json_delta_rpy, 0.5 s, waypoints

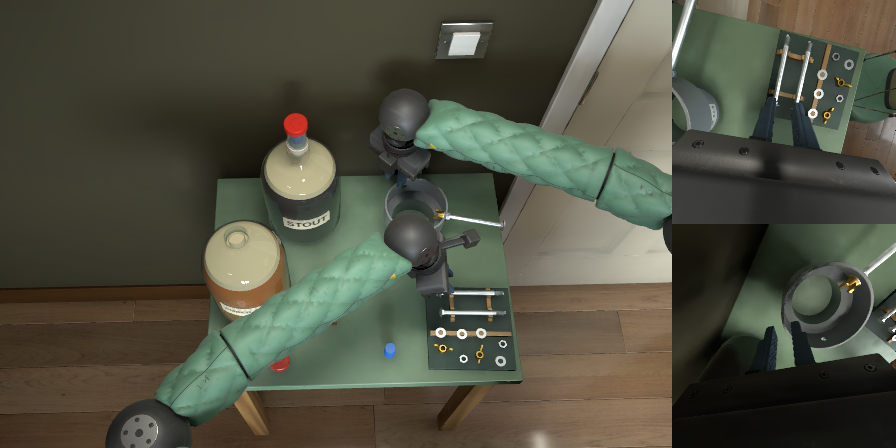R 940 129 147, 0 -1 -100, -80 -59 0, 20. L 716 79 116, -7 -42 -91, -98 20 -1, 22. Base. Camera 299 372 1297, 44 -8 -90, -19 -98 0

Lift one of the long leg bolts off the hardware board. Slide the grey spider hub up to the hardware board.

{"right": {"position": {"x": 0.0, "y": 0.5, "z": -0.8}}, "left": {"position": {"x": 0.3, "y": -53.0, "z": -48.7}, "rotation": {"roll": 0.4, "pitch": 0.7, "yaw": -0.7}}, "base": {"forward": -0.1, "left": 0.0, "turn_left": 0.0}}
